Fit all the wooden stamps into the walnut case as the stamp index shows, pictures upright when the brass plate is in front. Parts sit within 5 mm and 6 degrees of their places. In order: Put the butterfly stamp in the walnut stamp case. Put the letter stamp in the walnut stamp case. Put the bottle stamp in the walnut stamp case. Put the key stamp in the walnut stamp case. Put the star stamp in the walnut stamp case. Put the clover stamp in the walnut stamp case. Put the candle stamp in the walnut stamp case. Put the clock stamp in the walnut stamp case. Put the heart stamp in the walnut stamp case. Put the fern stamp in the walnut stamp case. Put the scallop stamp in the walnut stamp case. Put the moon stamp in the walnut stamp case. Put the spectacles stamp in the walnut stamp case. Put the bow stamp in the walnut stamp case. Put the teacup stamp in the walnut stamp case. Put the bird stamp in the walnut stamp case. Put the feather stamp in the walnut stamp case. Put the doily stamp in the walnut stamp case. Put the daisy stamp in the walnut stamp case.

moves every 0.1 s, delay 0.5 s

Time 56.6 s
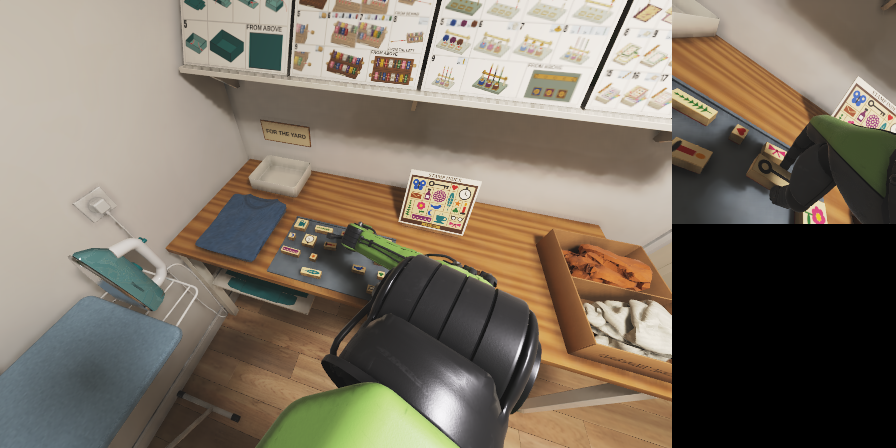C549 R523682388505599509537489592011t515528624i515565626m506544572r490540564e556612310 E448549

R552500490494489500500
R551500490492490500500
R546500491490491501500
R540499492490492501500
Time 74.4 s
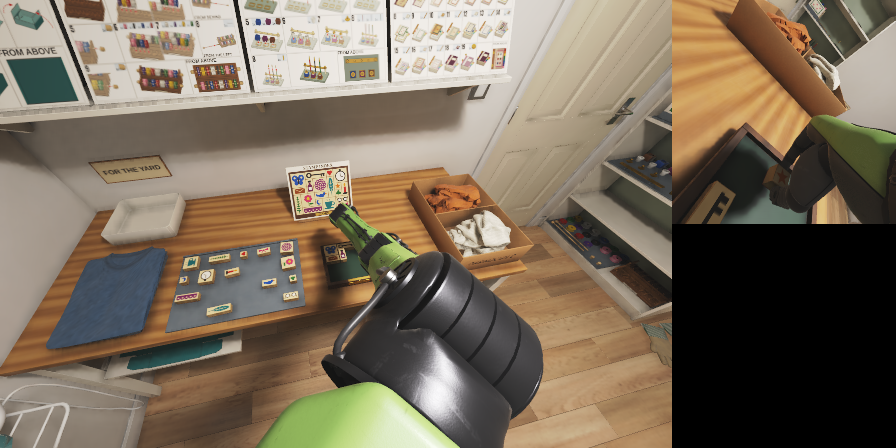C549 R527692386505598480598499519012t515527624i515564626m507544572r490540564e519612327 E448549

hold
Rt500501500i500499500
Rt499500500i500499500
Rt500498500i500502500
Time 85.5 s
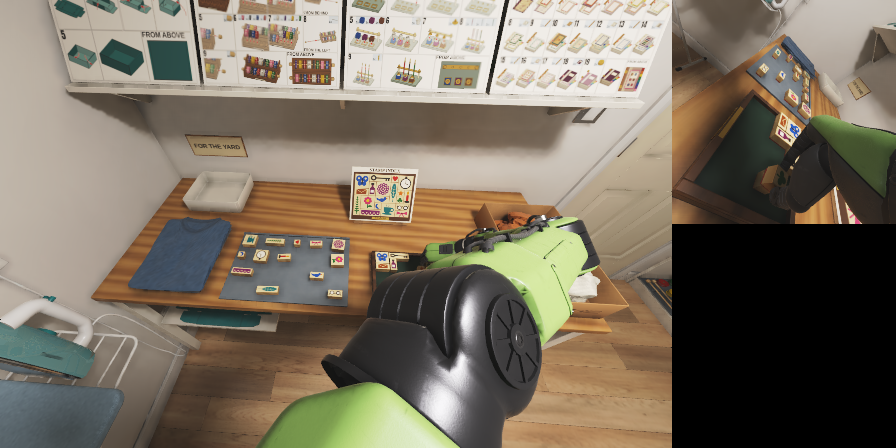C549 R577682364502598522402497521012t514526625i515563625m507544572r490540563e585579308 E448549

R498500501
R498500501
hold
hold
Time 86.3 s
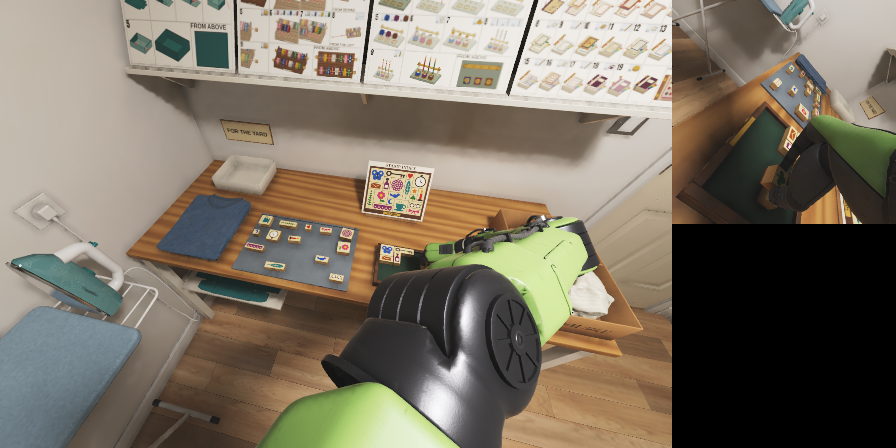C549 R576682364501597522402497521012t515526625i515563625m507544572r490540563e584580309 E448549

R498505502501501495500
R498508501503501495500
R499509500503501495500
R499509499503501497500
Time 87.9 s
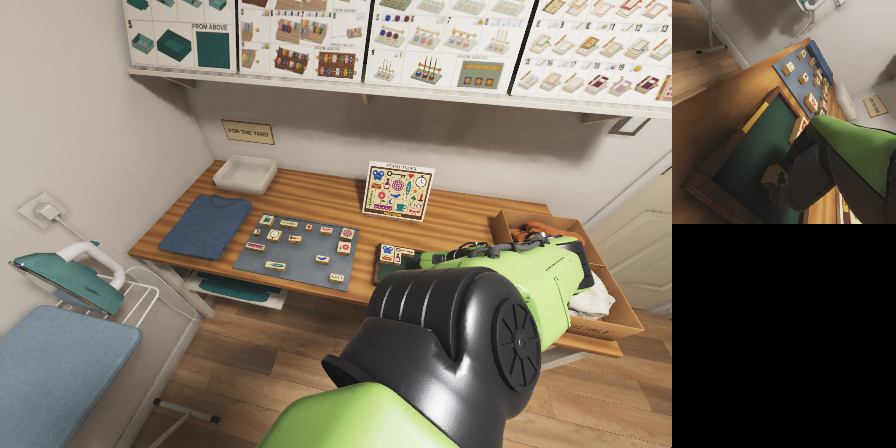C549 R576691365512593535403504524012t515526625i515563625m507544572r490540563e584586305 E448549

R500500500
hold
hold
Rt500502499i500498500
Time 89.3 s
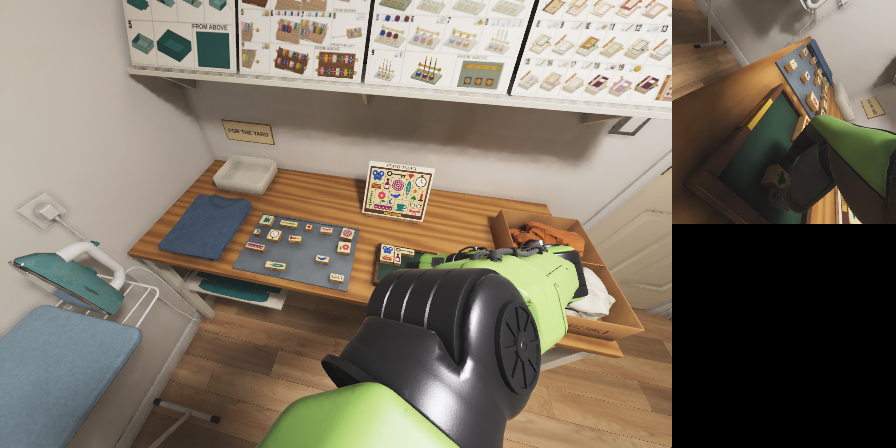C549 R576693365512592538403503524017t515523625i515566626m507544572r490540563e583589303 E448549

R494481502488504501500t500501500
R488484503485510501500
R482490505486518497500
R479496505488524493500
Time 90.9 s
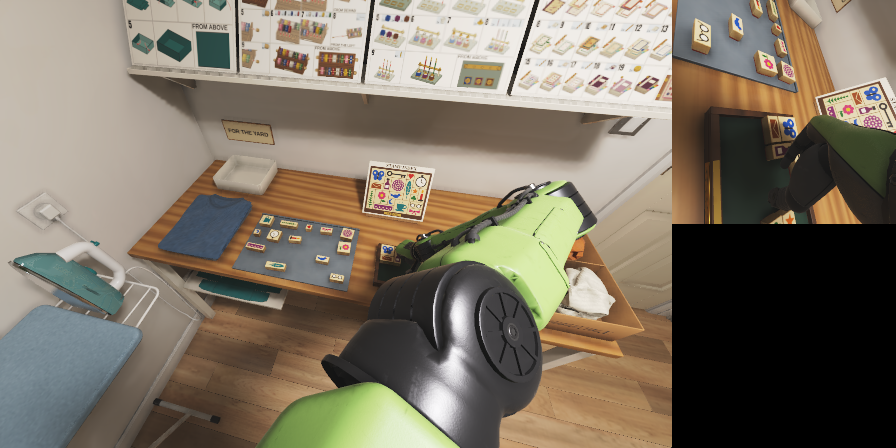C549 R557683366531595501460513591017t515525625i515569626m507544574r490540566e581572317 E448549

R475500502506531505500
R476500502505530505500
R476499503503531505500
R475500503502531505500
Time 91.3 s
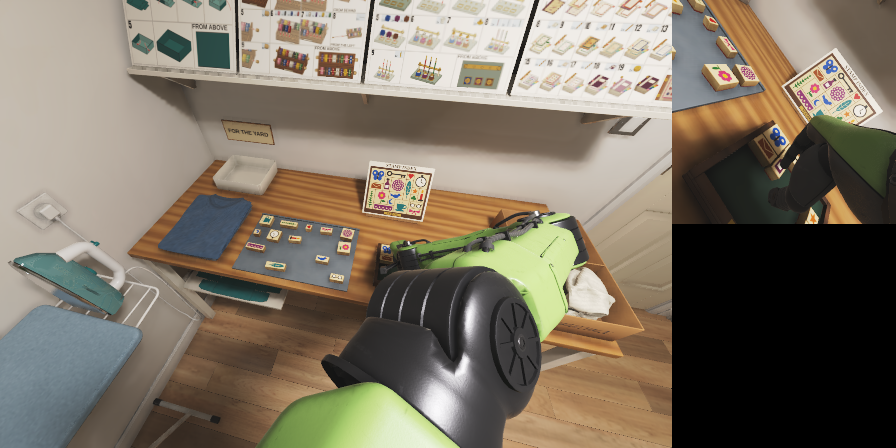C549 R547682367518598503502497600017t515525625i515569626m507544574r490540566e581586309 E448549

R476500502502532505500
R476500502501532505500
R475501502501531504500
R474502502501531504500
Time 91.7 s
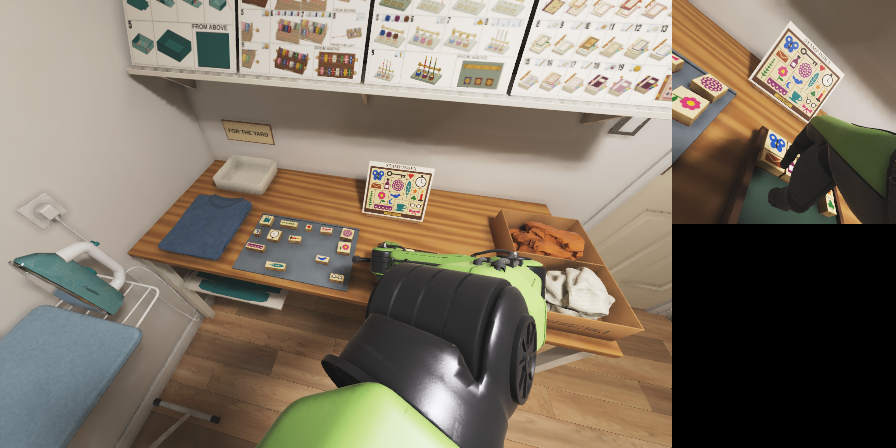C549 R536682368511599504548491587017t515525625i515569626m507544574r490540566e570606303 E448549

R474502502501531503500
R474501501500531502500
R475501501500528501500
R477502501500524500500
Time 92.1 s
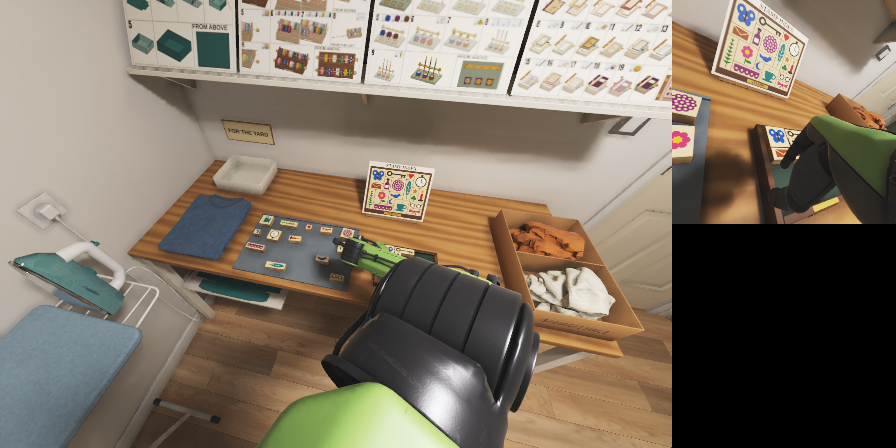C549 R523683369505600503587494550017t515525625i515569626m507544574r490540566e551618305 E448549

R481502501499520499500
R485501501499516499500
R492500501500509499500
R498500500
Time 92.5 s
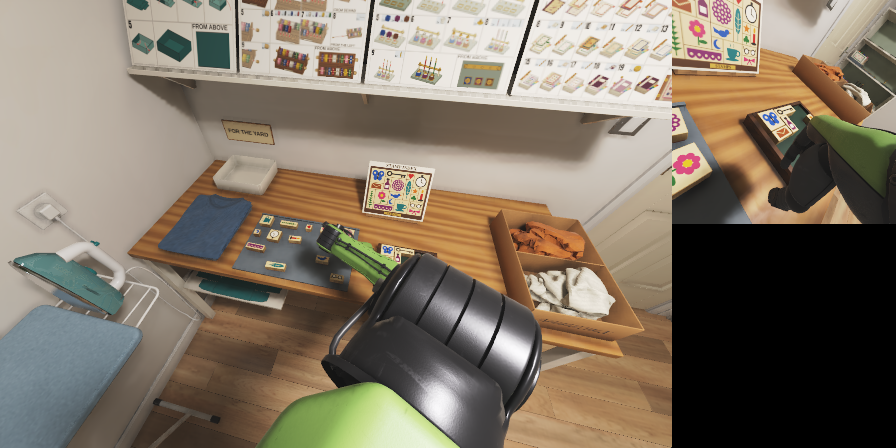C549 R513684369502600502599497511017t515525625i515569626m507544574r490540566e531622311 E448549

hold
hold
R499500500
B507500500
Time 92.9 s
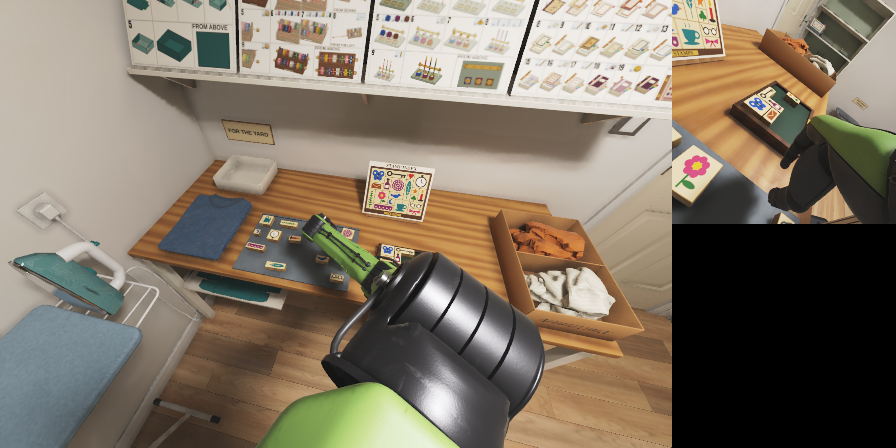C549 R506685370504600500599496483017t515525625i515569626m507544574r490540566e519621315 E448549

B519500502
B532500503
B543500504
B553500505
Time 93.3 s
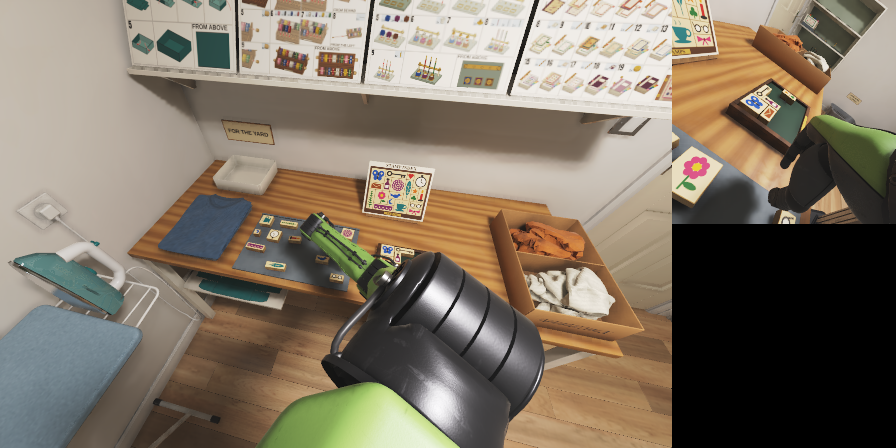C549 R505685370504600501598496483017t515525625i515569626m507544574r490540566e519621315 E448549

B559500506
B562500507
B561500508
B558500507
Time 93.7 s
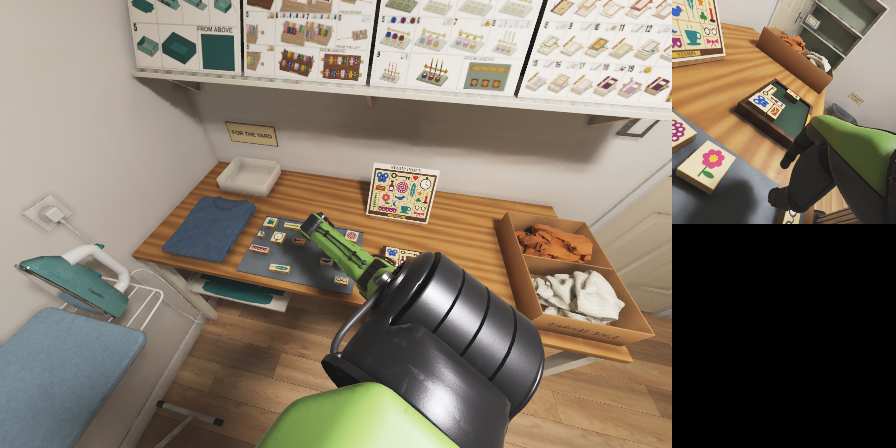C548 R505684370504600501598497483017t515525625i515569626m507544574r490540566e516621318 E448549

B552500506
B543500506
B532500505
B518500502
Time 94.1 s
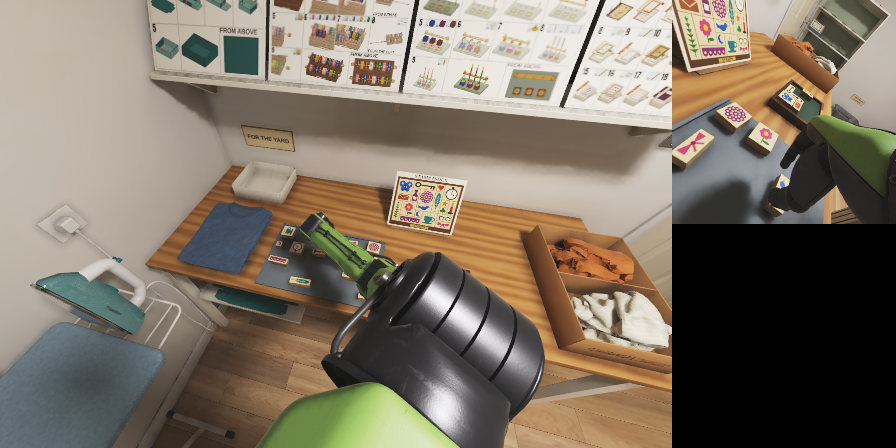C549 R505685370504600501598496483017t515525625i515569626m507544574r490540566e516621317 E448549

hold
hold
hold
hold
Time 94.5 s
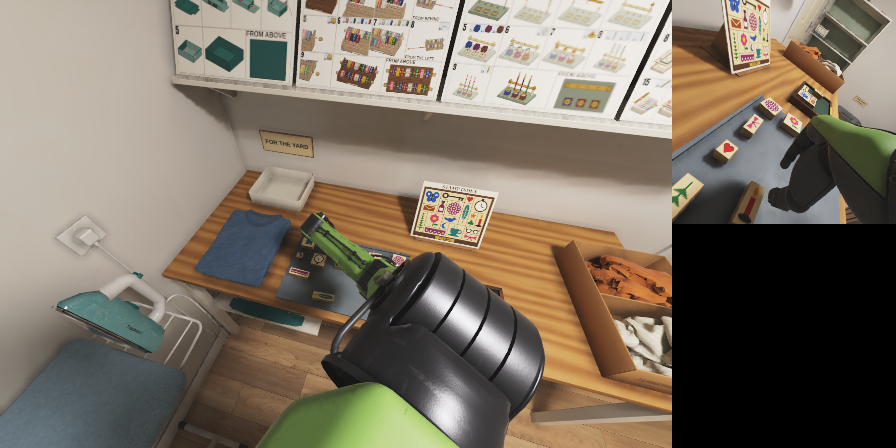C549 R506685369504600500598496483017t515525625i515569626m507544574r490540566e519621315 E448549

hold
hold
hold
hold
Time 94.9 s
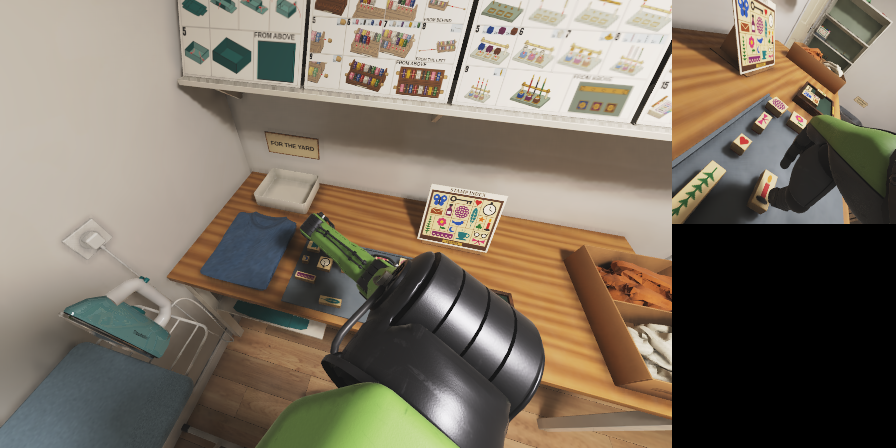C548 R505684370504600501598496483017t515525625i515569626m507544574r490540566e518621316 E448549

R500503500500500500500t500494500i500505500
R500506500t500486500i500514500
R500507500500500501500
R500507500
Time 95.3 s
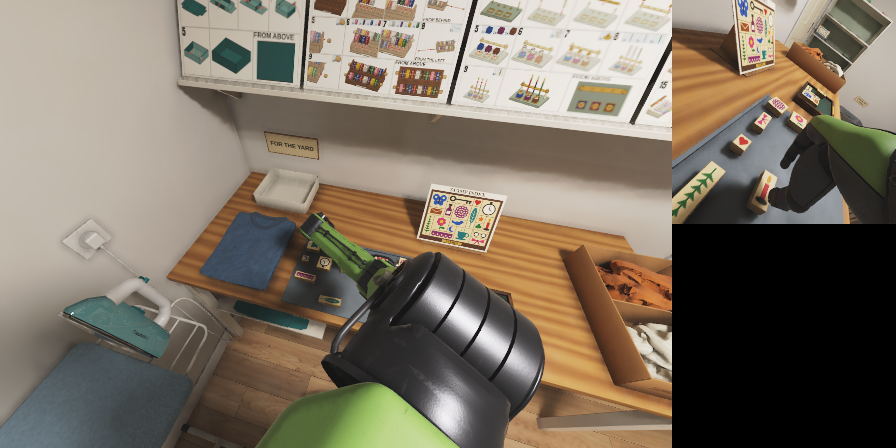C549 R505685370504600501598496483017t515525625i515569626m507544574r490540566e519621315 E448549

R500507500
R500507500
R500507500500500501500
R500507500
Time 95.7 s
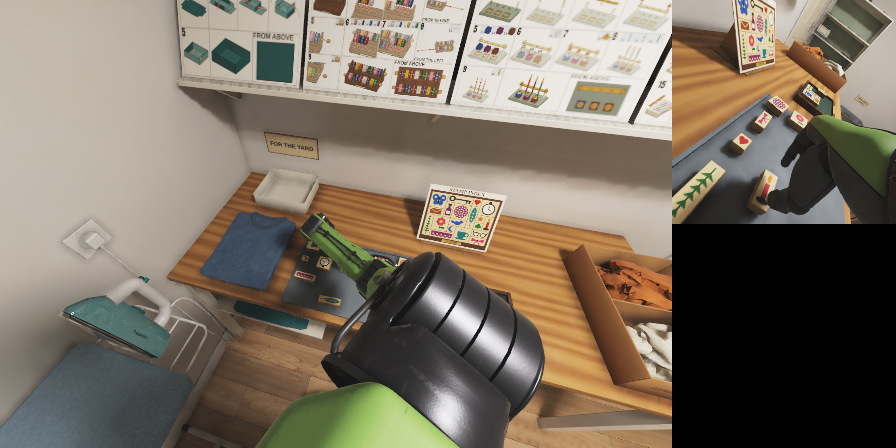C549 R506686370504600500598497483029t515516625i515578626m507544574r490540566e519621315 E448549

R500507500
R500507500500499501500
R500507500
R500507500500500501500
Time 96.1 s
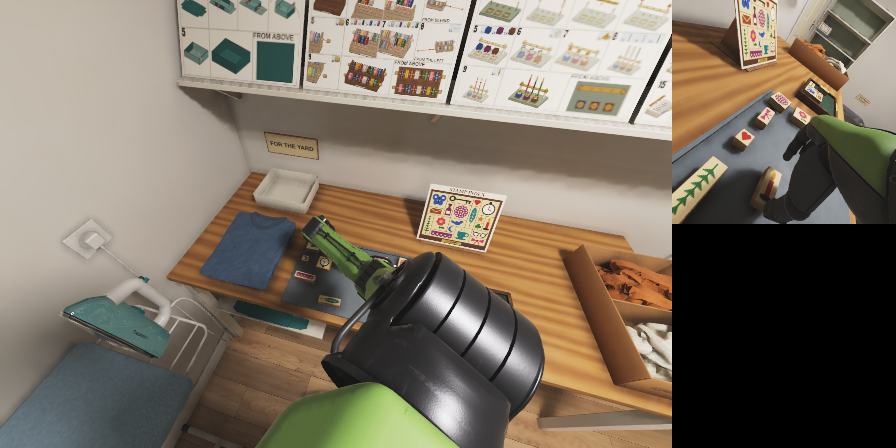C549 R505689370502600500598498483037t515511625i515583626m507544574r490540566e517621315 E448549

R500507500
R500507500
R500504499
R500501499500500500500
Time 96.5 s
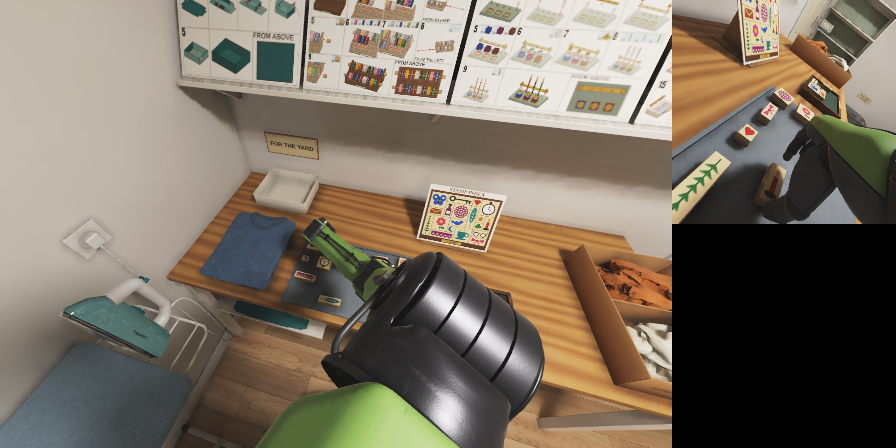C549 R505693370501600500599499484038t515511625i515583626m507544574r490540566e516621315 E448549

R500500500
hold
hold
R499501500
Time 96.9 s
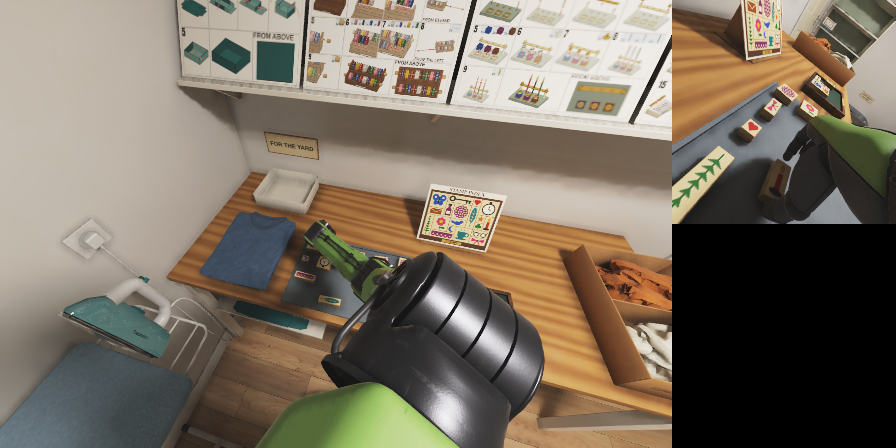C549 R506696370500600500599500483038t515511625i515583626m507544574r490540566e515621315 E448549

R499501501499500500500
hold
hold
hold
Rt500504500i500497500
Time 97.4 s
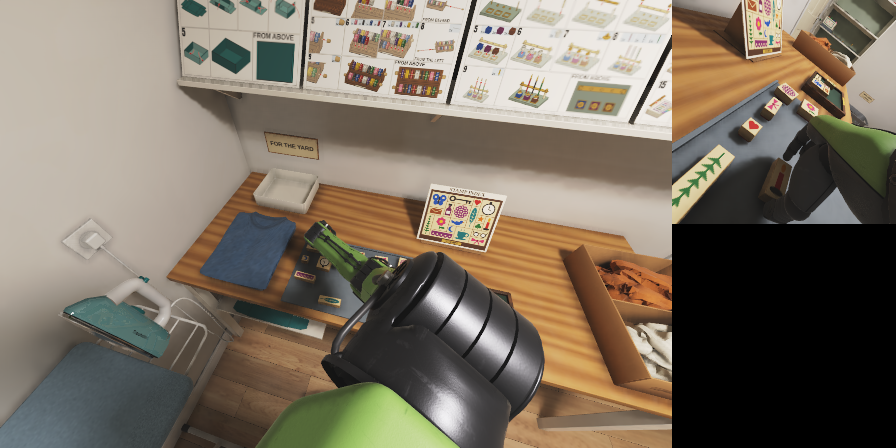C549 R505696370500600500599500483038t515511625i515583626m507544574r490540566e515621315 E448549

Rt500505500i500496500
Ri500496500
Rt500504500i500495500
Ri500495500
Rt500500499i500499499
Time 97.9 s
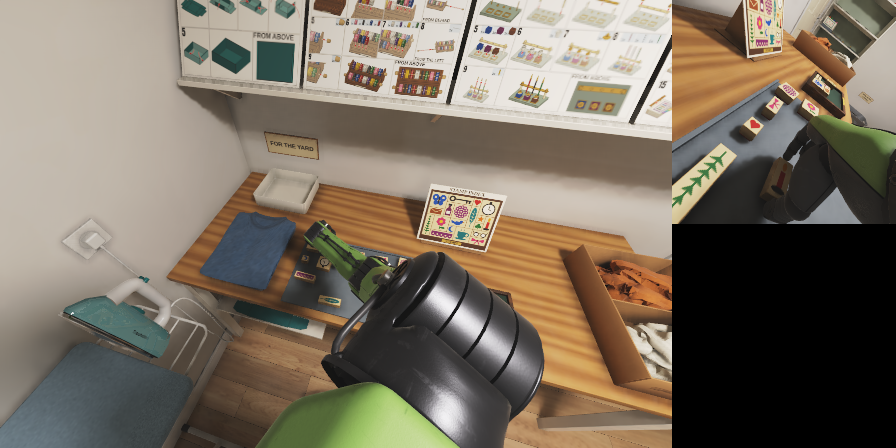C549 R505696370500600499599500483037t515511625i515583626m507544574r490540566e514621316 E448549

R499498500t500501499i500499499m500500499r500500499
R499491500r500500498
R500482500501499498500t500503500i500498500m500500498
R503473499502498497500
R508469500503496497500r500500499
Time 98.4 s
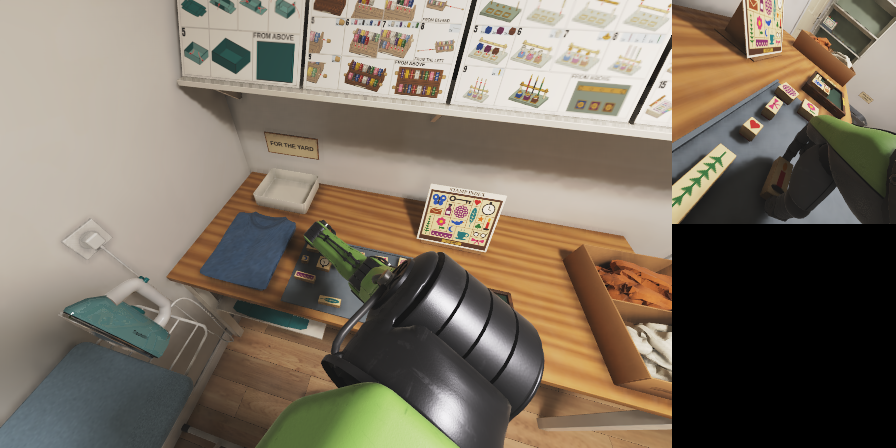C549 R505696370500600499599500483031t515515625i515578626m507544574r490540566e514621316 E448549

R522476501506488498500
R535486502509479499500i500497500
R542494502509473499500
R542498502507470498500
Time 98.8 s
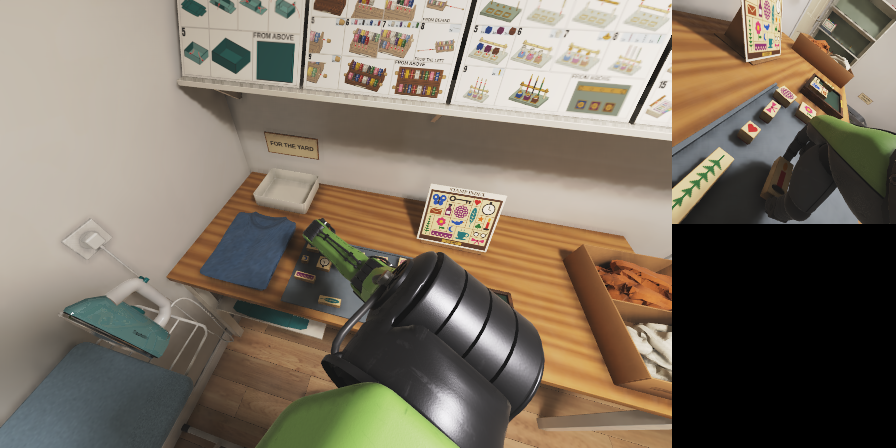C549 R505691370501600500599499484031t515515624i515578625m507544572r490540564e519621315 E448549

R539500502505469497500
R535500503503469496500
R533500503501470496500
R532500503500470495500
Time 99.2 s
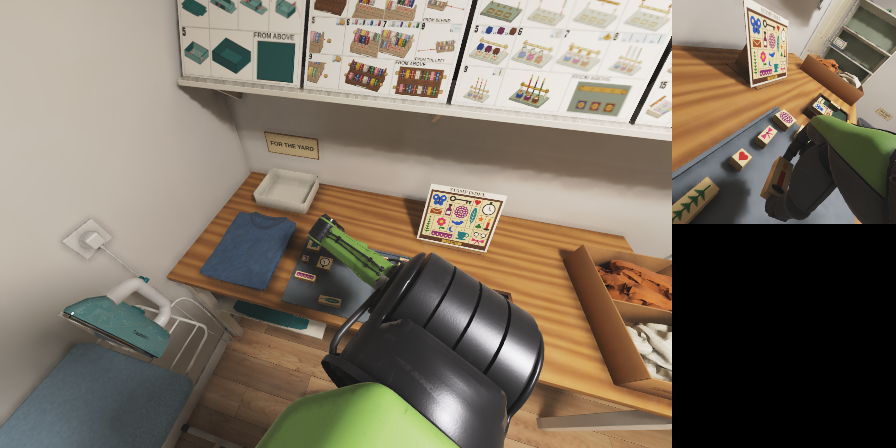C549 R516682371503599511600496506031t515515624i515578625m507544572r490540563e541621309 E448549

R532500503498469495500
R531500503497470495500
R530500503495470495500
R529500504493470496500
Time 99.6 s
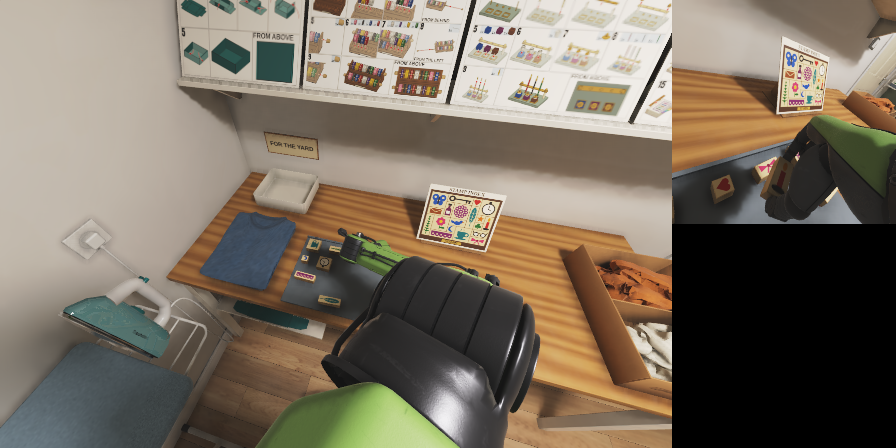C549 R533681373501598518586490550031t515515624i515578625m507544572r490540563e565609305 E448549

R528500504491471496500
R527500504489472496500
R526500504488473497500
R524500504489474499500
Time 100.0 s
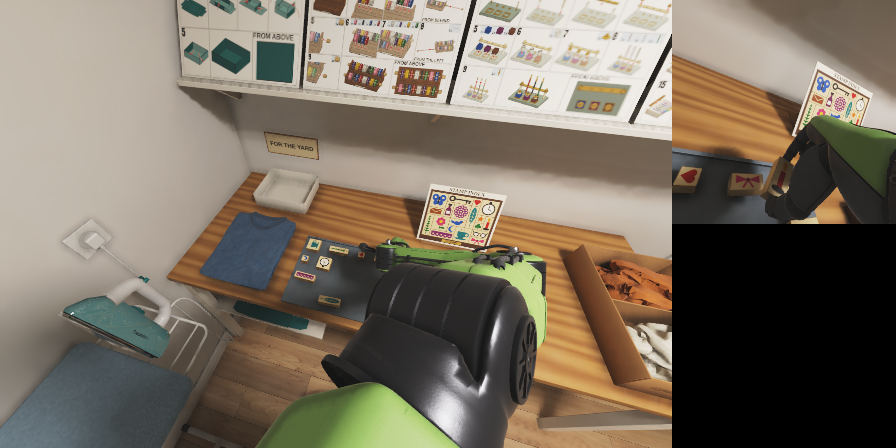C549 R548682374501599514549488586031t515515624i515578625m507544572r490540563e579590309 E448549

R520500504491477501500
R518499502493480502500
R515499501496484502500
R512499500498487502500
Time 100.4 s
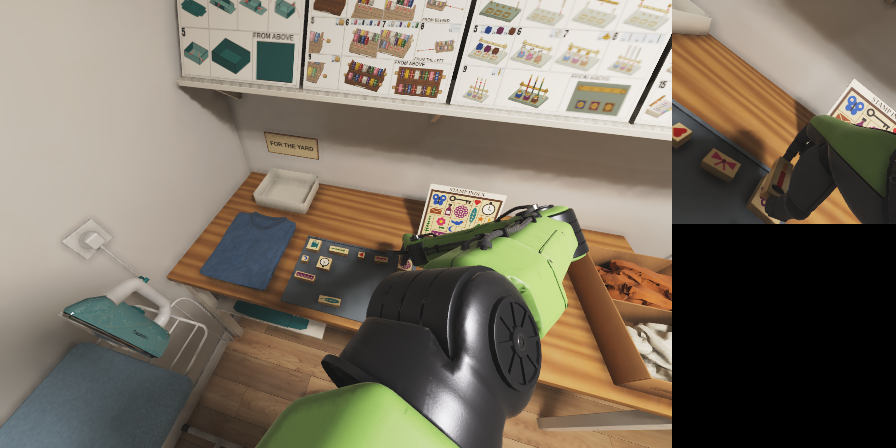C549 R559682375503600501512498599031t515515624i515578625m507544572r490540563e581572318 E448549

R506500500499493502500
R502500500500498501500
hold
hold
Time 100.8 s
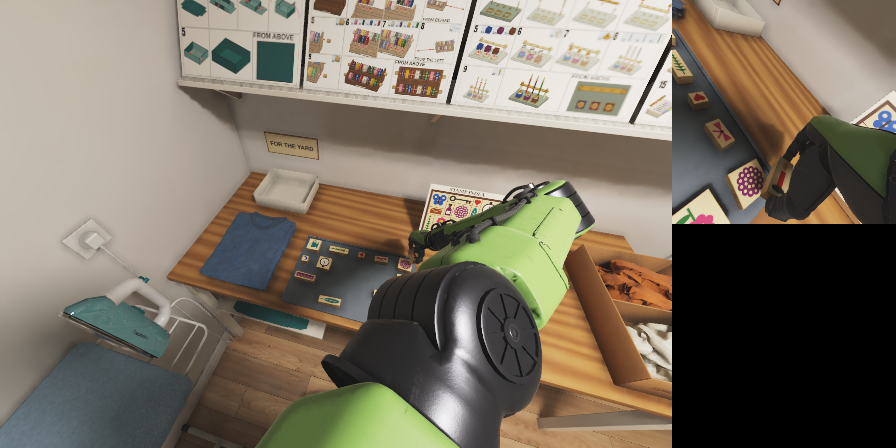C549 R568682376504599489477511597031t515515624i515578625m507544572r490540563e580570320 E448549

B500500497
B502500487
B504500473
R501500500 B506500460
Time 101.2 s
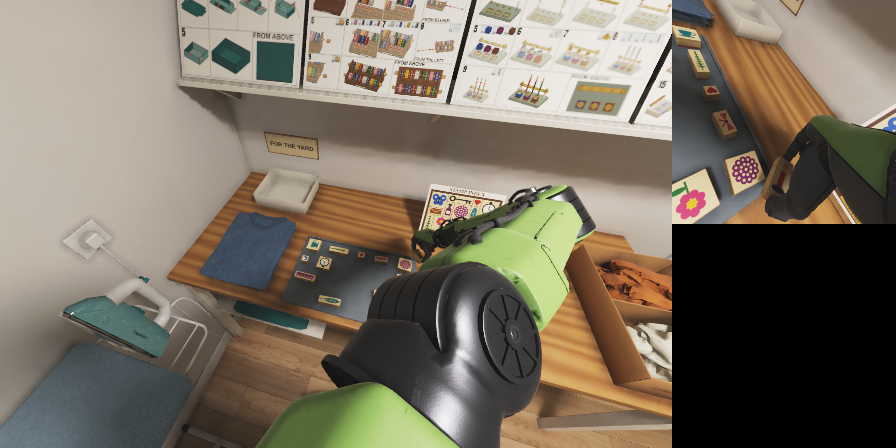C549 R570682376503599489470511595031t515515624i515578625m507544572r490540563e581571319 E448549

B507500448
R501500499 B508500438
R501500499 B509499431
B510499427
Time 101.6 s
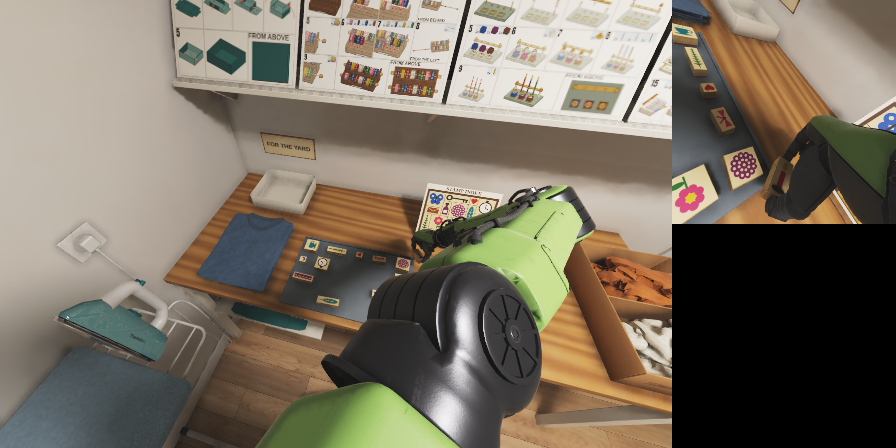C549 R570682376503599489470511595031t515515624i515578625m507544572r490540563e580571320 E448549

B510499426
B510499428
B510499432
B509499438
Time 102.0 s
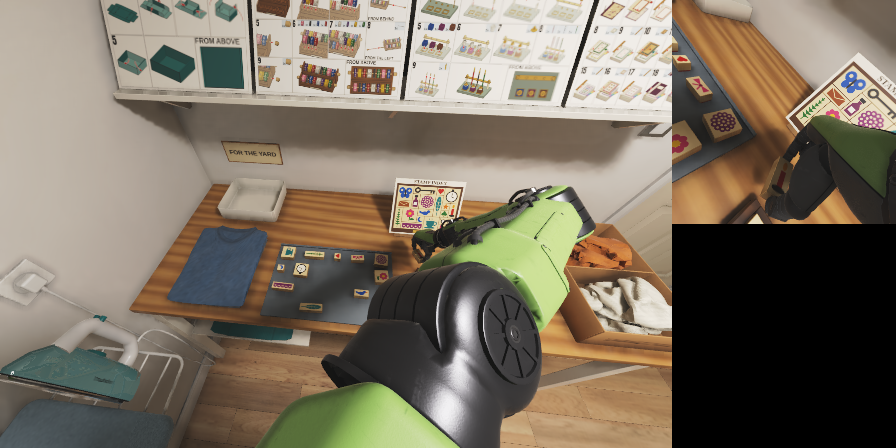C549 R571682376503599489470511595031t515515624i515578625m507544572r490540563e579571320 E448549

B507500448
B505500459
R499499500 B504500471
B502500485
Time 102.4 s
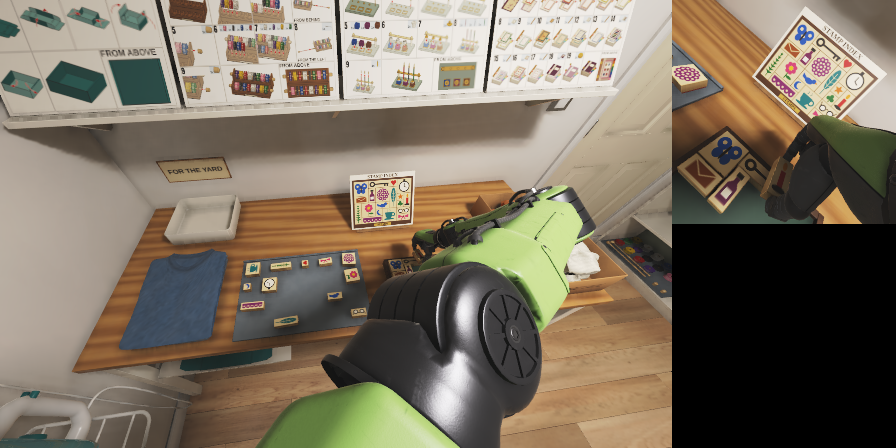C549 R571682376502599489470511595031t515515624i515578625m507544572r490540563e581571318 E448549

R498499500
hold
hold
hold
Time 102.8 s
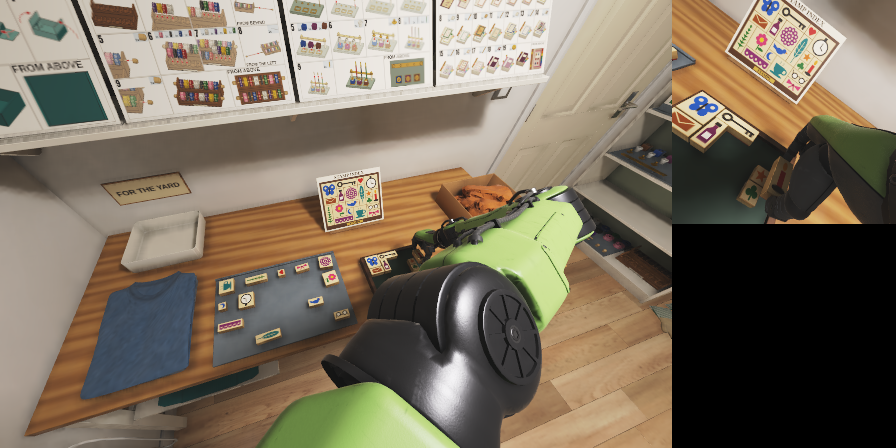C549 R570682376502599489470511595031t515515624i515578625m507544572r490540563e581571319 E448549

R501504501502499500500
R501508501504499501500
R500511500505499501500
R500512499505500501500
